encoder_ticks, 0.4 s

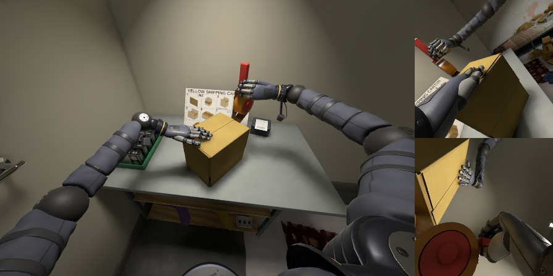R joints 83 69 -83 69 -2 57 17, 659 -374 1136, 91 36 -18, -31 92 25, 16, tips 5 24 124, 21 52 123, 4 57 124, -12 62 123, -27 65 110. L joints 66 8 -57 61 104 -72 -63, 564 -97 956, -7 -33 -94, 19 92 -34, 30, tips 55 -104 74, 27 -144 96, 5 -154 102, -17 -145 98, -40 -125 84. Torso joints 678. Base. Head -19 41. Camera 129 -28 1397, 71 -24 -66, -33 -95 0
2993,2829,1102,2837,2028,2693,2244,16,5,24,124,21,52,123,4,57,124,-12,62,123,-27,65,110,2797,2139,1403,2740,3228,1226,1336,30,55,-104,74,27,-144,96,5,-154,102,-17,-145,98,-40,-125,84,678,0,0,2048,1832,2519

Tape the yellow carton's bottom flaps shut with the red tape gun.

2992,2827,1104,2838,2035,2694,2251,1,20,66,108,20,48,121,5,51,121,-12,54,120,-30,57,108,2804,2134,1388,2732,3214,1220,1347,15,55,-104,75,27,-143,97,4,-144,112,-18,-141,102,-40,-124,84,677,0,0,2048,1832,2519
